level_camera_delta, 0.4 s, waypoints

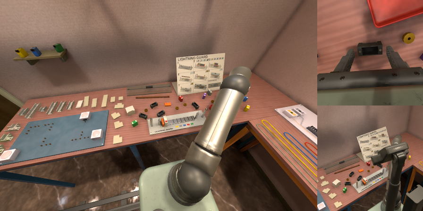R 530 591 604, 0 100 0, -100 0 3, 71. Base. Head -12 49. Camera 632, 0 75 66, 100 0 0

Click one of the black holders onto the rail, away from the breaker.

R501516500500500500500 B500500500 E500500
